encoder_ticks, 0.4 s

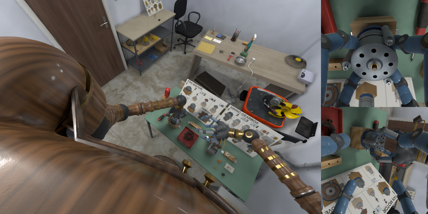R joints 73 55 -121 103 99 -45 -29, 501 -87 294, -2 79 -61, 70 45 56, 116, tips 0 -68 179, 67 0 179, 0 68 179, -67 0 179. L joints 57 31 -102 91 30 -85 -15, 548 139 142, 0 0 -100, -53 85 0, 75, tips 0 49 177, 48 -2 178, -1 -46 178, -46 5 176. Torso joints 731. Base. Camera 93 32 1138, 41 25 -88, 51 -86 0
2884,2673,666,3224,3174,1540,1720,116,0,-68,179,67,0,179,0,68,179,-67,0,179,2700,2396,891,3081,2389,1085,1877,75,0,49,177,48,-2,178,-1,-46,178,-46,5,176,731,0,0,2048

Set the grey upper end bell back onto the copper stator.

2884,2673,666,3224,3174,1540,1720,116,0,-68,179,67,0,179,0,68,179,-67,0,179,2700,2390,898,3079,2385,1081,1893,68,0,50,177,47,-1,178,0,-45,178,-45,5,176,731,0,0,2048
